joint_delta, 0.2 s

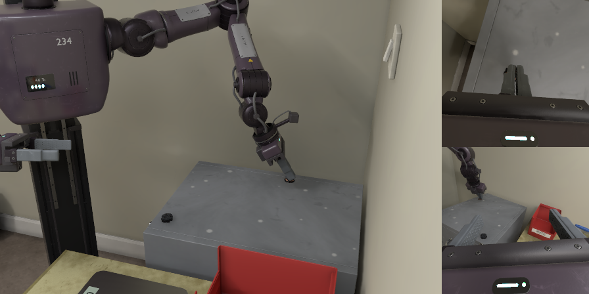R joints -11 37 5 137 -51 9 -146, 395 -45 1056, 37 93 -7, 90 -34 27, 110. L joints 7 101 -36 114 -50 -31 -17, 392 544 848, 29 43 -85, 83 -56 0, 2. Torso joints 697. Camera 1295 -149 1464, -80 42 -43, 47 89 0

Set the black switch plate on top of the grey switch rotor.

R501500499500500499500500 L503525495577524488470498
